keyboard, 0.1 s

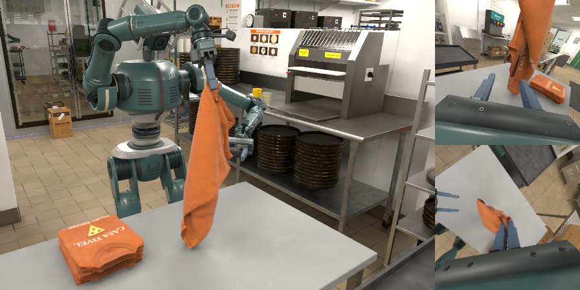R -10 162 1019, 23 90 -36, 12 -39 -91, 4. L 68 437 1167, -21 11 -97, -98 0 22, 52. Base. Camera 675, 1 32 95, 100 -2 0

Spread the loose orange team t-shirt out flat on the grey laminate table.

R> x3 L> f1 s1 x3
